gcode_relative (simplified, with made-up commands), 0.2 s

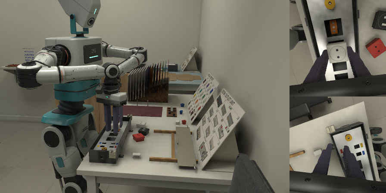R 398 -335 150, 1 0 -100, -96 28 0, 30. L 313 -94 79, 5 -3 -100, 98 19 5, 49. Base. Camera 822 -1288 579, -27 93 -26, 96 28 1

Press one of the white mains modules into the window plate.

T2 G91 G1 X0.0 Y-0.7 Z-1.1 A0.0 B0.0 C0.0 S38.8
